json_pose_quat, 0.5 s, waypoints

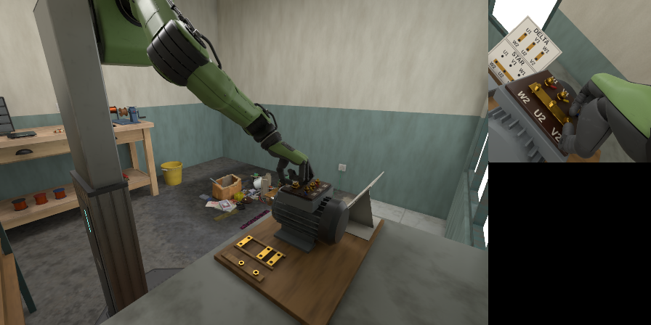R 262 -549 191, -3 -14 -99, 33 -94 12, 6, tips 18 31 107, 18 62 108, 6 43 73, -10 40 66. Base. Camera -271 -861 469, 68 66 -32, 70 -72 -1
{"arm": {"position": [0.262, -0.549, 0.191], "rotation": [0.065, 0.983, 0.167, -0.026], "gripper": 0.006, "thumb": [0.018, 0.031, 0.107], "index": [0.018, 0.062, 0.108], "middle": [0.006, 0.043, 0.073], "ring": [-0.010, 0.040, 0.066]}, "base": [0.000, 0.000, 0.000]}

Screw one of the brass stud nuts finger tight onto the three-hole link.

{"arm": {"position": [0.261, -0.550, 0.190], "rotation": [0.070, 0.887, 0.445, -0.104], "gripper": 0.002, "thumb": [0.017, 0.034, 0.105], "index": [0.019, 0.056, 0.106], "middle": [0.006, 0.044, 0.074]}}
